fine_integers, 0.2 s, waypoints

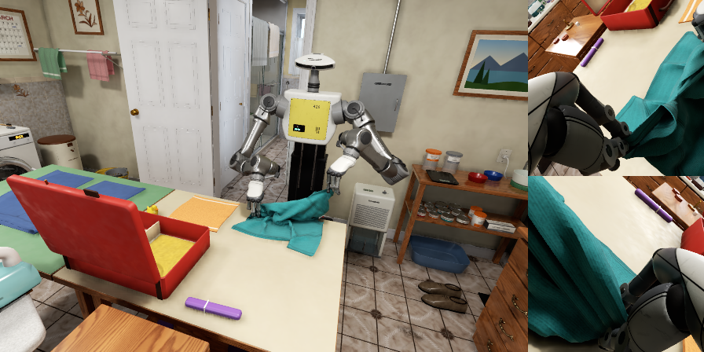R 641 -112 843, 4 0 -100, 99 12 4, 0, tips 16 36 135, 26 52 135, 6 51 135, -11 47 60. L 606 201 1011, 0 0 -100, -87 50 0, 0, tips 19 -54 131, 29 -61 137, 5 -42 130, -11 -51 131. Base. Camera 1653 225 1497, -88 -27 -40, -31 95 4
64096,-11182,84343,20591,23326,459,0,1611,3625,13501,2604,5243,13516,637,5063,13465,-1079,4696,6011,60557,20137,101096,-15700,27205,55,0,1936,-5398,13122,2948,-6053,13748,522,-4182,13011,-1146,-5134,13138,0,0,0

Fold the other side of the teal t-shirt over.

63074,-11096,84420,20531,23258,701,0,2111,7624,11652,1990,3650,12718,463,3487,12444,-1078,4704,6014,60131,19649,100647,-15804,27152,68,30,2128,-7761,11744,1937,-3205,12495,567,-4131,12918,-1139,-5218,13147,-11,1,0
